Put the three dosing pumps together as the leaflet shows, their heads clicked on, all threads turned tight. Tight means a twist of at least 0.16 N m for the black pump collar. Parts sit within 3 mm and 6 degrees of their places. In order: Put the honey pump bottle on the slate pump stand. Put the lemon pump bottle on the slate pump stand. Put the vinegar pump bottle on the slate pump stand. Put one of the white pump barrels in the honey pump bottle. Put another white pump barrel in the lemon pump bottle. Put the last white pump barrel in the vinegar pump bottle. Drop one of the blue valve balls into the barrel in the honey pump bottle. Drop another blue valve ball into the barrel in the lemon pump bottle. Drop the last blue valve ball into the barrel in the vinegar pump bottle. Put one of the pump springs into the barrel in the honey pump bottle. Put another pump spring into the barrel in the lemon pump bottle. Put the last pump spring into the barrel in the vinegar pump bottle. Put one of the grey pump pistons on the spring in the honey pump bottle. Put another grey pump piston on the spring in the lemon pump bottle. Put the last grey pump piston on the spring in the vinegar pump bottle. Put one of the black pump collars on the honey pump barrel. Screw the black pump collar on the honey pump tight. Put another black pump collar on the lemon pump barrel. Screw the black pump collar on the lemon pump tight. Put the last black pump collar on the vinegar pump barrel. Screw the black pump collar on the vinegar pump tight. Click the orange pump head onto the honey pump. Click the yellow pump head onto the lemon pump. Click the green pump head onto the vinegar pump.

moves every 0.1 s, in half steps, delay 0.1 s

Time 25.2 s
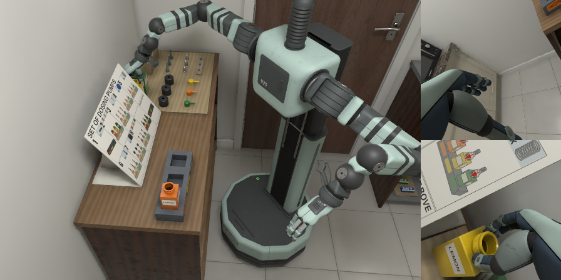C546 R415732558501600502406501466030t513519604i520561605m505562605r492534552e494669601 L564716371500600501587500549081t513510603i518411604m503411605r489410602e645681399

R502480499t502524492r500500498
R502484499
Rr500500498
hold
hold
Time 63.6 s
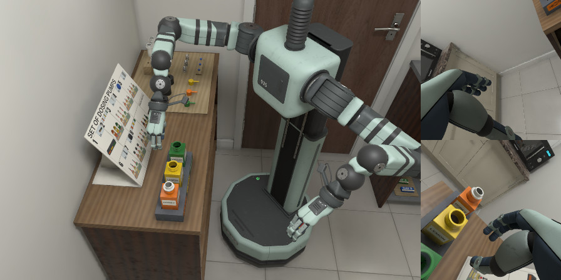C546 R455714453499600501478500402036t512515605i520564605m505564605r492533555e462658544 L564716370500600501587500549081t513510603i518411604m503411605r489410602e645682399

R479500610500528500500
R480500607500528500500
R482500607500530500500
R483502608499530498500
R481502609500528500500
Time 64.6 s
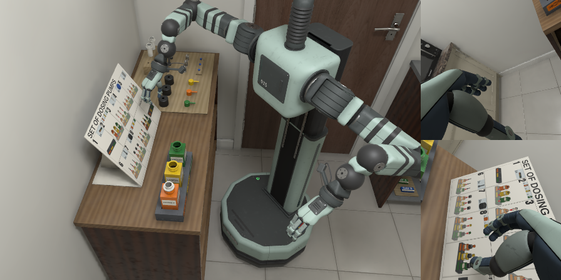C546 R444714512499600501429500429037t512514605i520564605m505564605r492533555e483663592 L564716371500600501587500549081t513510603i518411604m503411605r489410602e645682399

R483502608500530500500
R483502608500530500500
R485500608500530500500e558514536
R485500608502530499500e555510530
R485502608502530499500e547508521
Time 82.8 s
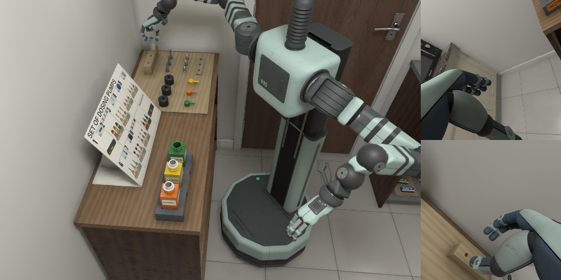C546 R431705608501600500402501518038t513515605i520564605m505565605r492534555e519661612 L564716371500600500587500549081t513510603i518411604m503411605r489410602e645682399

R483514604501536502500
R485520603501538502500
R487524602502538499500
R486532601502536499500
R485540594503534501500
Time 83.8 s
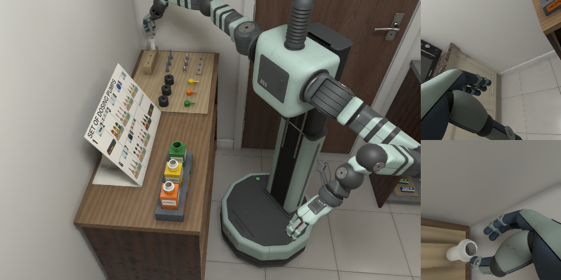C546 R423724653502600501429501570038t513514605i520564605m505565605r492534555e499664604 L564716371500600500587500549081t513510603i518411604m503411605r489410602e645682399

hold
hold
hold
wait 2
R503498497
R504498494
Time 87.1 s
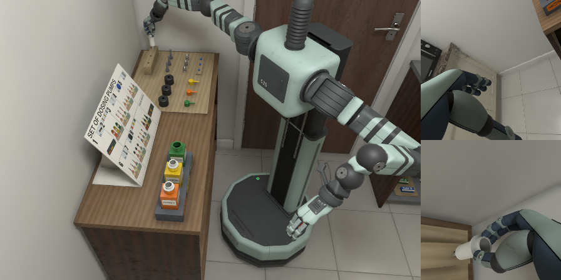C546 R423724653501600501429500570019t513524604i520555605m506556605r492534551e499665604 L564716371500600500587500549081t513510603i518411604m503411605r489410602e645682399

R504464498t500507498i500496499m499496498r500500498
R502478499t500505499i500498500m500497499r500501498
Rt500504499
Rt500503500i500499500m500498500r500501500
Rt500502499m500498499r500500502
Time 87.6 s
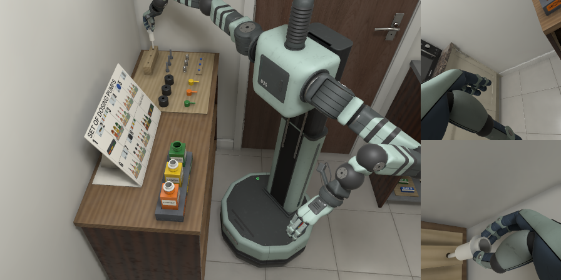C546 R423718653501600501428500570021t513523604i520556606m506556606r492535549e499664604 L564716371500600500587500549081t513510603i518411604m503411605r489410602e645682399

R502496499i500500499m500499499r500500503
R501486497t500501500
R500476491498496501500t501503500r500499502
R499470468498486501500t501506499i499497500m500497499
R496472443500476500500t501512497i499495499m500494498r500500499
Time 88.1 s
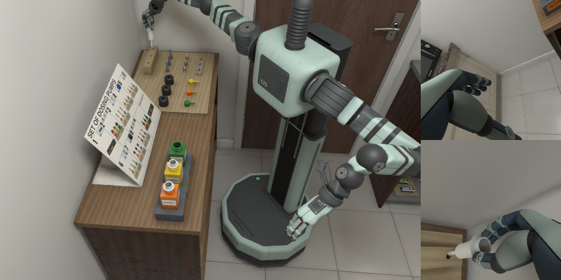C546 R422715651501600500427501568022t513522605i520556605m505556605r492534552e499663604 L564716371500600500587500549081t513510603i518411604m503411605r489410602e645682399

R496478418500468500500t501513496i499494499m499493498r500500498e537488519
R499486404500466500500t501511497m499494498
R503490398500464500500t500509498i499495499m500495499r500500498
R504494395498464501500t500507499i499496499m500496499r500501498
R505496395497464499500t500506499
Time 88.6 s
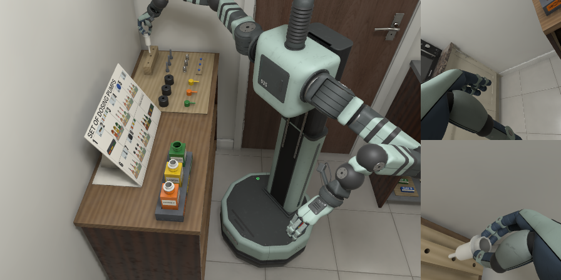C546 R422711627501600502409500542020t513523604i520555605m505555605r492534550e509661609 L564716371500600500587500549081t513510603i518411604m503411605r489410602e645682399

R508496396497464499500t500505499i500498500m500497499r500501499
R511494397498464501500t500503499m500498499
R515494397500464500500i500499499r500500502
R517494396500464500500t500502499i500499499m500499499r500499503
R518494398497464499500m500499500r500499503
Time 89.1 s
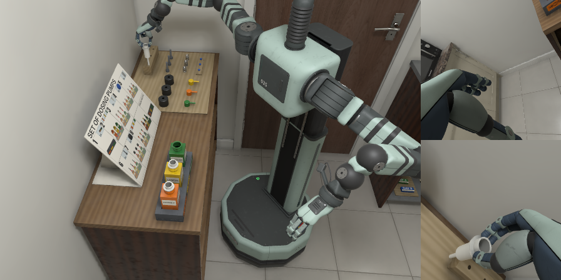C546 R425710598501600502400500509021t513522604i520555605m505555605r492535549e513662610 L564716371500600500587500549081t513510603i518411604m503411605r489410602e645682399

R521492399497464499500t500504499m500498500r500499502
R522492398498464501500t501509498i499496500m500496499
R524490397500464500500t501513497i499494499m500493498r500501499
R526490396500464500500t501513497r500500498e479496492
R527488398497466499500t501510498m500494498
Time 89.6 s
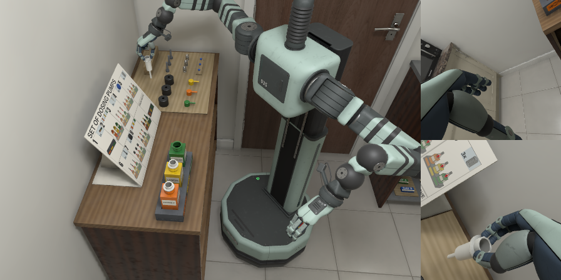C546 R431708570500600502403500475019t513524604i520555605m505555605r492535551e511663609 L564716371500600500587500549081t513510603i518411604m503411605r489410602e645682399

R529488399497466499500t500507498i499496499m500496498r500500498
R532488400500464500500t500505499i500497499m500497499r500501498
R532486400500464500500t500504499i500498499r500501499
R532486400499466498500t500503499m500498499r500500501
R533484402500466500500t500502500i499499500
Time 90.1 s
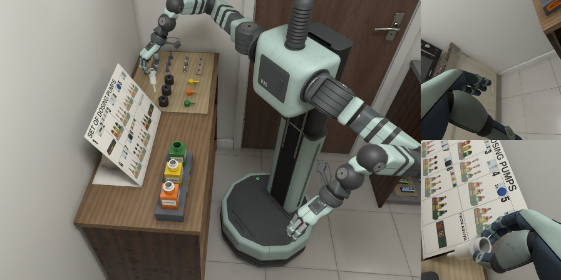C546 R439705542500600501417501444020t513523604i520555605m505555605r492535549e502663605 L564716371500600501587500549081t513510603i518411604m503411605r489410602e645682399

R535484401500464500500m500499499r500499503
R535484401497466499500t500506499i499498500m500497499
R537484402497466499500t500507498r500500501
R538482404500466500500t500505499m500498500r500501499
R538482404500466500500t500503500
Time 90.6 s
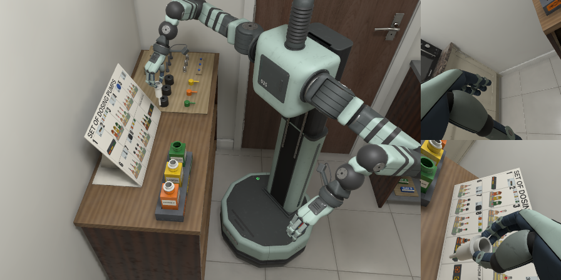C546 R449701515500600501440501420020t513523604i519555605m505555605r492534551e486663595 L564716371500600501587500549081t513510603i518411604m503411605r489410602e645682399

R537482402499466498500i500498500r500500501e448476438
R537482402497466499500t500502499i500499499m500498499e457464438
R536480405498468501500t500502499e462458434
R536484405500468500500m500499499r500500501e462462425
R536484403500466500500t500504499i500499500e463472418
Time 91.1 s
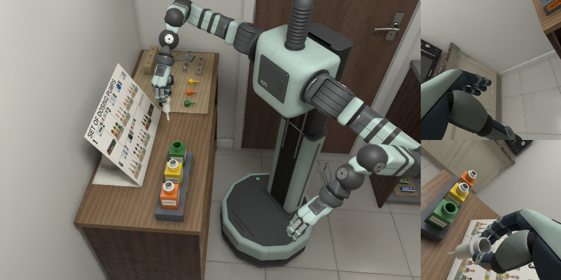C546 R459696487500600501468501405021t513522604i520555605m505555605r492535552e473656577 L564716371500600500587500549081t513510603i518411604m503411605r489410602e645682399

R536486403498466501500t501508498i500497500m500497499e469480415
R535490408498466501500t501512497i500495499m500495498r500500498e474486413
R528498422500470500500t501514497i499494499m500493498
R520508441500476500500t501512497m500494498
R511518471498484501500t501510498r500500498
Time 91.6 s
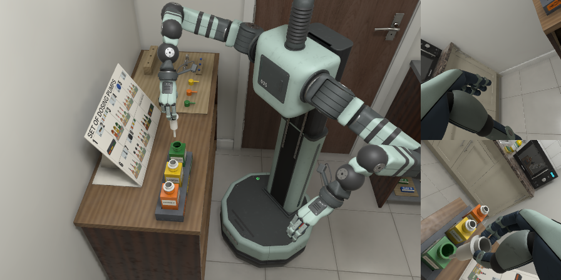C546 R468694463500600502498502400019t513524604i520555605m505555605r492535551e465650554 L564716370500600501587500549081t513510603i518411604m503411605r489410602e645682399

R506520493t500507499i499496499m500496499
R502512504t500505499m500497499r500501498
R500504504t500504499i500498499
Rt500503499m500498499r500500501
Ri500499500m500499500r500499502
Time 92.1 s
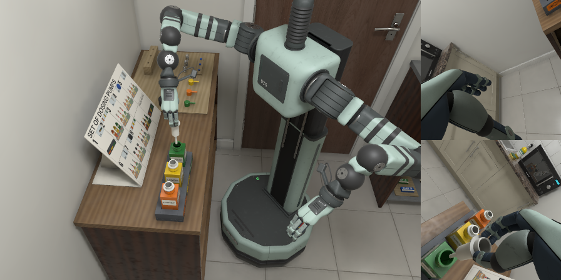C546 R469698460500600501503501400020t513522605i520555605m505555605r492536548e464651550 L564716371500600501587500549081t513510603i518411604m503411605r489410602e645682399

Rt500502500r500499503
hold
R501498506r500500502
hold
R500500504i500499499r500500502
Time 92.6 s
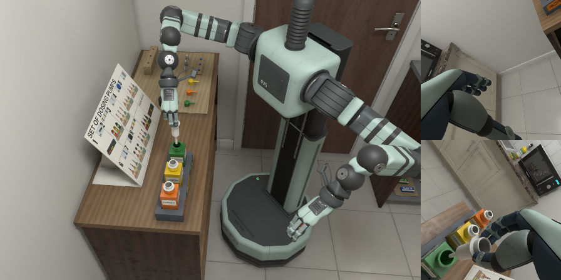C546 R469698460500600501503501400021t513522605i520555606m505556605r492534552e464651550 L564716371500600501587500549081t513510603i518411604m503411605r489410602e645682399

Rt500502499
hold
hold
R502514504502500499500t501504499
R502532504504500498500t501508499i499497500m500497499r500500499
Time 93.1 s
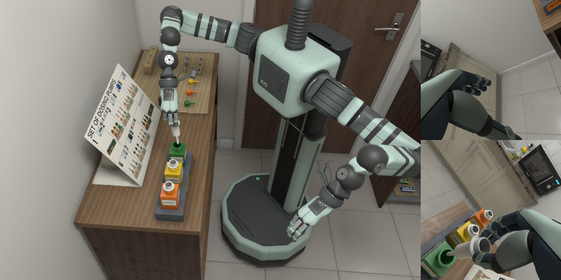C546 R469698460500600501503501400022t513522604i520555605m505556605r492534553e464651551 L564716371500600501587500549081t513510603i518411604m503411605r489410602e645682399

R501548502t501510498i499496500m500495499r500500498
R501556502m500495498
R502560504t501507498m500496498r500500498e496538500
R502560504t500505499i500497499m500497499r500500498
R502558504t500503499i500498499m500498499
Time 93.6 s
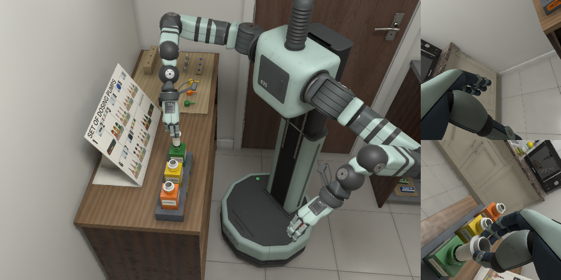C546 R469713460501600503503503400020t513523604i520555606m505555605r492535551e463658550 L564716370500600501587500549081t513510603i518411604m503411605r489410602e645682399

R502554504
R502542504t500502500i499499500m500499500r500500501
R501528502r500500502
R501514502
hold
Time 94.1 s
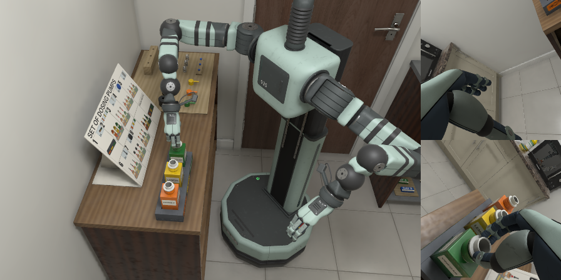C546 R469725460501600502503502400021t513522605i520556606m505556606r492534551e463664550 L564716371500600501587500549081t513510603i518411604m503411605r489410602e645682399

Rt500502499r500500501
hold
Rt500501500i500499500
Ri500499500m500499500
Rt500500501i500501500m500501500r500500499
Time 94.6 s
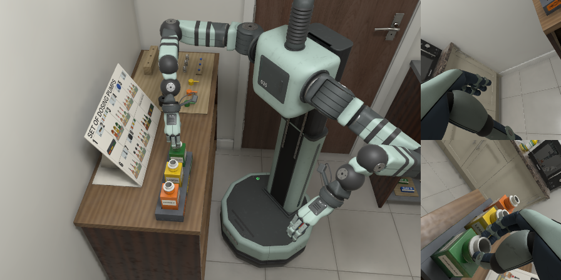C546 R469725461500600502503502400022t513521605i520556606m505556606r492534552e462665550 L564716371500600501587500549081t513510603i518411604m503411605r489410602e645682399

hold
Rt500499500i500502500m500502500
Ri500502500m500502500
Rt500497499i500503500m500504500
Rt500494500i500506500m500506500r500500501
Rt500494500i500506500r500500503
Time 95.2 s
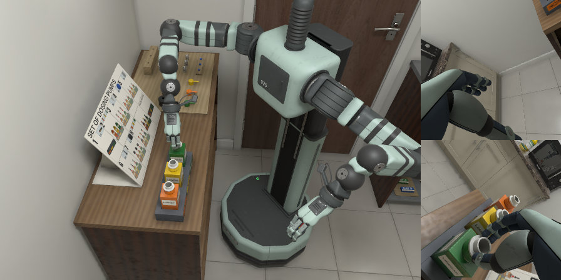C546 R469725461500600502503502400027t513519605i520559606m505559606r492534552e462665550 L564716371500600501587500549081t513510603i518411604m503411605r489410602e645682399

Rt500496500r500499503
hold
Rr500500501
R501496502r500500501
R501486502
R501474502
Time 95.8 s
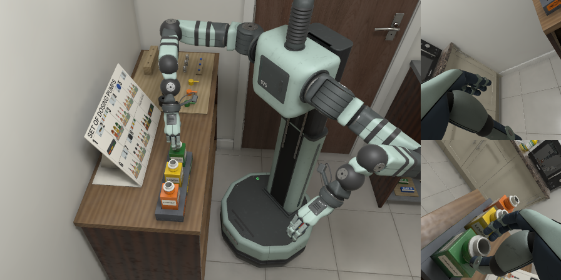C546 R469724460501600502503502400037t513515605i520564606m505563606r492534555e462665550 L564716371500600501587500549081t513510603i518411604m503411605r489410602e645682399

R502468504
R502468504
R499480503
hold
hold
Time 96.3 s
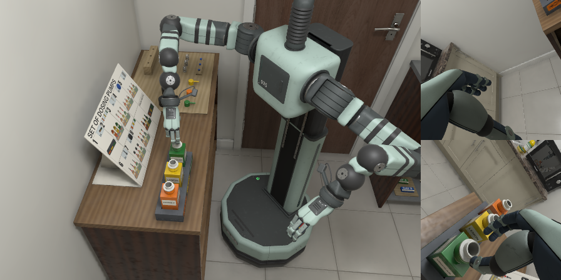C546 R469718461500600502503502400037t513515605i520564606m505563606r492534555e463661551 L564716371500600501587500549081t513510603i518411604m503411605r489410602e645682399

hold
Rt500498500i500503500m500497498
Rt500490501i498512501m499485489
Rt500481500i496520500m499476474
Rt500478498i494520498m500479466
Ri495513497m501488472
Rt500491498m501496482
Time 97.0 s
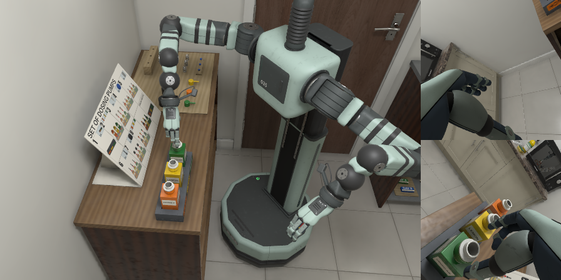C546 R469718461500600502503502400051t513498605i516583606m504540581r492534555e463661551 L564716371500600501587500549081t513510603i518411604m503411605r489410602e645682399

hold
Rm500500495
R502498504m500500498
R498498516
R495500533500504500500t500502501i499498501e504510529
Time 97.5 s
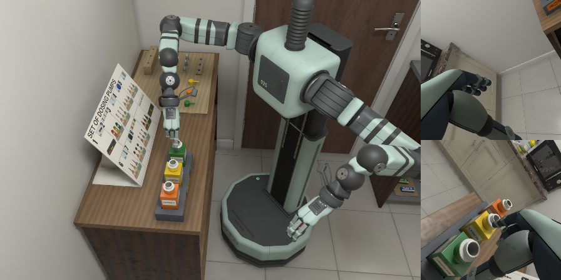C546 R469718461500600502503502400061t512489603i513589604m505537563r492534555e463661551 L564716371500600501587500549081t513510603i518411604m503411605r489410602e645682399

R492502561500506500500t500501500i499500500
R490504586500508500500t500505501i500496501m500500499
R490506601498508501500t500502501i500496501m501500500
R490510605498506501500t500505501i500495501m500500501
R491514607500506500500t500506499i500494497m500500501
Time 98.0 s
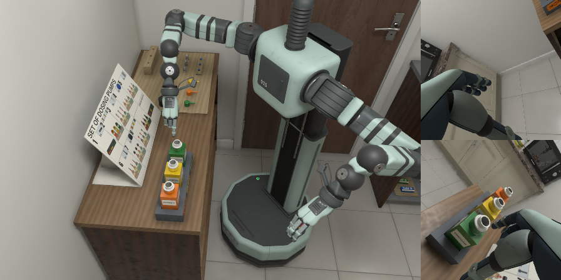C546 R466719478500600502497502400056t513492604i513585605m505537562r492534555e468663569 L564716371500600501587500549081t513510603i518411604m503411605r489410602e645682399

R494514608502506499500t500509495i500493495
R495516607500506500500t500509493i500495494
R499518606500506500500i500497494
R503518606500506500500t499500494i500497494
R504518608500506500500t504494492i500496494m500499500
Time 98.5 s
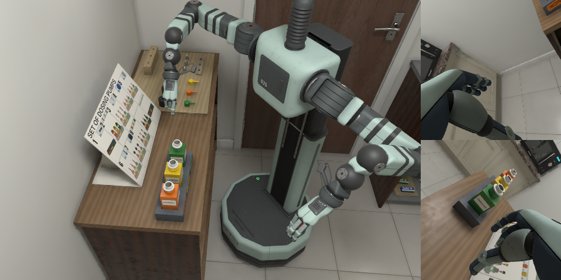C546 R464723507500600502491502400034t509511603i513575599m505537563r492534555e486666594 L564716371500600501587500549081t513510603i518411604m503411605r489410602e645682399

R508520606500508500500i500496494
R510520605500508500500t499498490i500495496e590500550
R512520606500508500500t500503493i501495498
R514522605500510500500t500508495i500495499
R518522604500512500500t501510497i501495500
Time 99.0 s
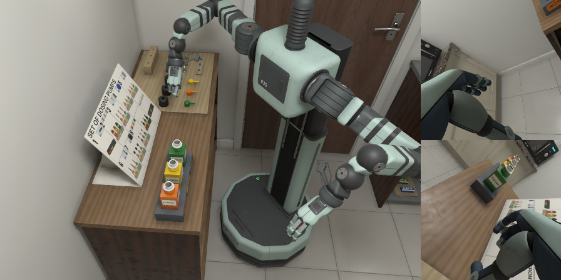C546 R466729537500600501484501401033t513507594i513568591m505537563r492534555e511667609 L564716371500600501587500549081t513510603i518411604m503411605r489410602e645682399

R520522603500514500500t501510499i500495500
R521522605502514499500t501504499i501495500
R522522604502516499500t500501500i500495500
R524522603500518500500i501495500
R526520602500518500500t499500500
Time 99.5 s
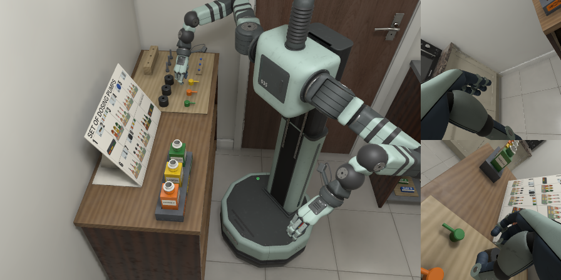C546 R471735565500600501471501404019t514518590i514561591m505537563r492534555e533666614 L564716371500600501587500549081t513510603i518411604m503411605r489410602e645682399

R528520601500520500500t500503500i500498500
R528522601500522500500t500501500
R528522601500524500500t501504499i501496499m500500499r500500499
R530524601500524500500t501502500i500500501r500500501
R531526598502526499500t500502499i500498499r500501500
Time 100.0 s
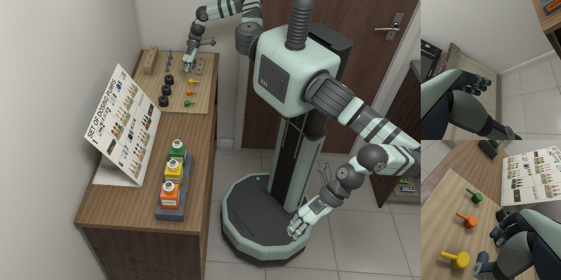C546 R477741594500600500452500412015t514519591i514557591m505536563r492534555e546663613 L564716371500600501587500549081t513510603i518411604m503411605r489410602e645682399

R530528596502528499500t500501500i499502500r500500501
R525532585501526502500e513520501
R520538565500524500500m500500501e507530501
R512536536500514500500e499522498
R504528514502506499500e494506501
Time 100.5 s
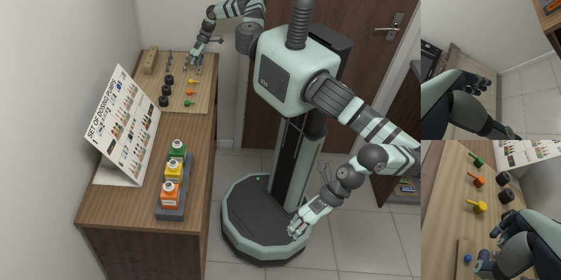C546 R485750618500600500432500426013t514522590i514557591m505536562r492534556e550667612 L564716371500600500587500549081t513510603i518411604m503411605r489410602e645682399

R499514503
hold
hold
hold
hold
hold
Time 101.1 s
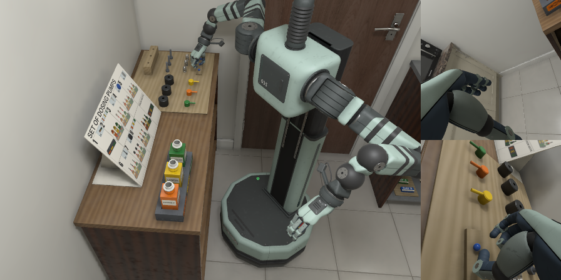C546 R485753620500600500430500428013t514522590i514557591m505536563r492534556e549668613 L564716371500600500587500549081t513510603i518411604m503411605r489410602e645682399

R500500496
hold
hold
R499500498
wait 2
R500514500
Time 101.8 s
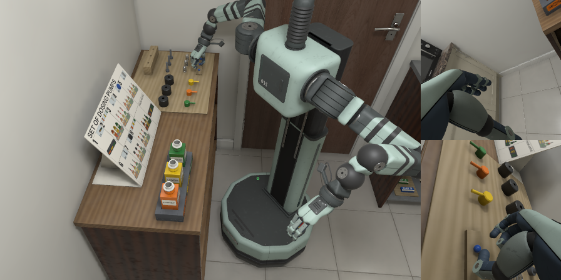C546 R485754619500600500430500428013t514522590i514557591m505536563r492534556e549668613 L564716371500600500587500549081t513510603i518411604m503411605r489410602e645682399

R500526500
R498530501e486508504
R500526500e487500501
R502514499e495502502
hold
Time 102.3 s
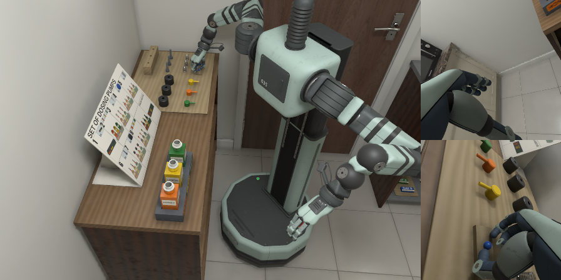C546 R485760619501600500431500428013t514522590i514557591m505536563r492534556e547670613 L564716371500600500587500549081t513510603i518411604m503411605r489410602e645682399

R500500500i500500501
Rt500501500i500499501
Rt500505500i500496500
Ri500495500
hold
Ri500496500
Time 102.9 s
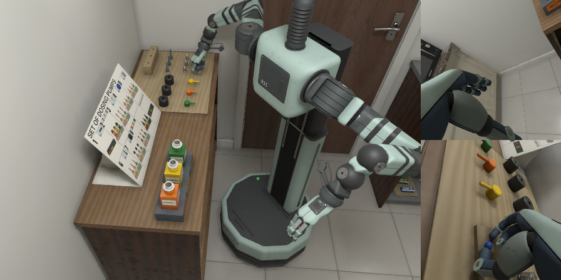C546 R485760619500600500430500428008t514525590i515554591m505536563r492534556e547670613 L564716371500600500587500549081t513510603i518411604m503411605r489410602e645682399

Ri500496500
Rt500501500i500496500
Rt500502500i500496500
Rt500499500i500499500
Rt501501499i500499499m500500499r500500499
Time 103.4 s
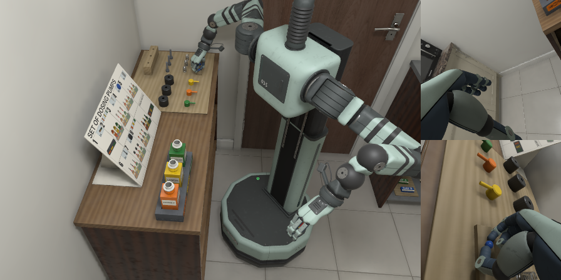C546 R485760619500600500430500428004t514527590i515549591m505536563r492534556e547670613 L564716371500600500587500549081t513510603i518411604m503411605r489410602e645682399

Rt501502498i501498498m500500497r500500497
R500496500
R500490500t500503499i500497499m500500497
R500486500i500498500m500500497r500500498
R500486500t500501500r500500498
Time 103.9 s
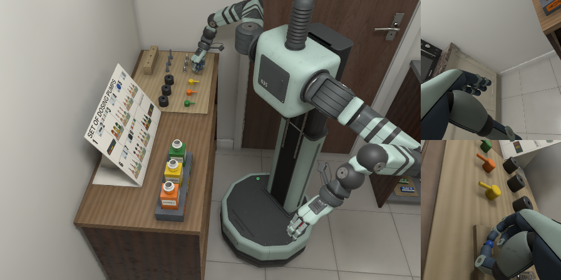C546 R485759619500600500430500428003t515527589i516548590m505537560r492534553e547670613 L564716371500600500587500549081t513510603i518411604m503411605r489410602e645682399

R502484499i500499500m500500498r500500498
R499484498t500502500i500498500r500501498
R499488498r500501499
R500490500
hold
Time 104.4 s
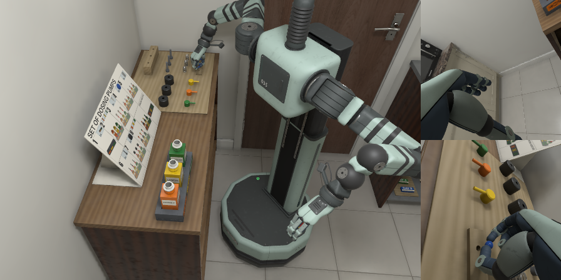C546 R485755619500600500430500428003t514527590i515548591m505537557r492535550e548667613 L564716371500600500587500549081t513510603i518411604m503411605r489410602e645682399

hold
hold
R500488496500498500500
R496474486500494500500
R487466462500488500500
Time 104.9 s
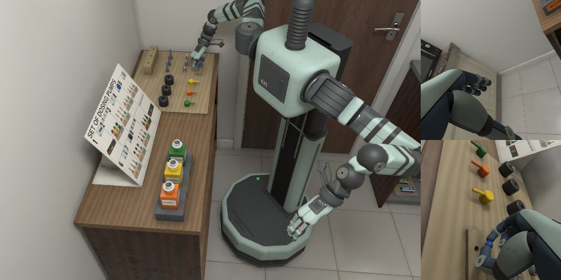C546 R485754619500600500431500428003t514528590i515548592m505537557r492535550e548666613 L564716371500600500587500549081t513510603i518411604m503411605r489410602e645682399

R480464435498480501500
R475464415498476501500
R471466401500474500500e490492502
R472468399500476500500
R473470396500476500500i500497498
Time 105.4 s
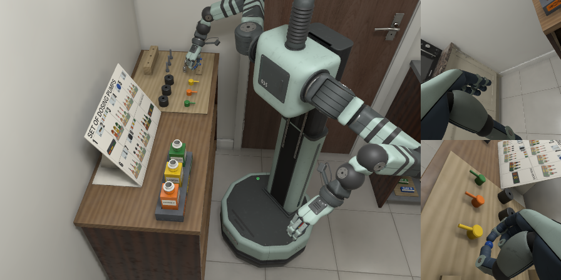C546 R480744600500600500445500416003t514528590i515548592m505537557r492535550e547661613 L564716371500600500587500549081t513510603i518411604m503411605r489410602e645682399

R475472395500476500500
R476474397498478501500
R476474397498478501500
R478474396500478500500
R479474395499480498500
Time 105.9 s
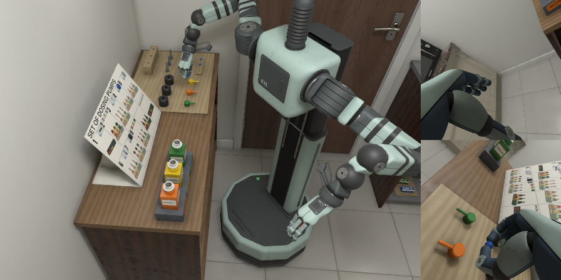C546 R473737571500600500465500406002t514527590i515548591m505537557r492535550e537661614 L564716371500600500587500549081t513510603i518411604m503411605r489410602e645682399

R479474393497482499500
R480476393498482501500
R481476394498482501500
R483476394500482500500
R486478395500482500500
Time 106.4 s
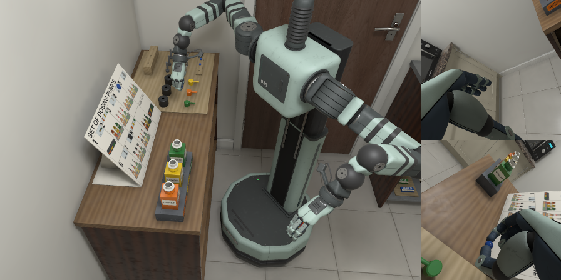C546 R468730542500600500483500401002t514527590i515548591m505537557r492535550e516664611 L564716371500600500587500549081t513510603i518411604m503411605r489410602e645682399

R486478395498484501500
R486478395498484501500
R488478394500484500500
R489478393500486500500
R491480392498486501500
